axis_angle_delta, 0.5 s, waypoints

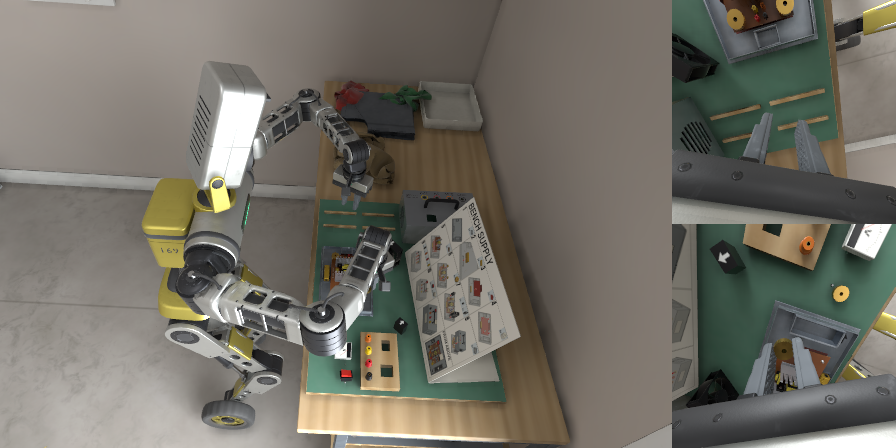R 437 -76 936, 0 0 -100, -85 -52 0, 21. L 385 210 964, -1 0 -100, -88 47 1, 28. Base. Camera 310 -742 1988, 2 64 -76, 100 3 5

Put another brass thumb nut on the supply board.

right position: -1.7 4.0 -4.5; rotation: 0.00 0.00 1.00 17.2; gripper: 0.0
left position: 0.0 0.0 0.0
base: 0.0 0.0 0.0
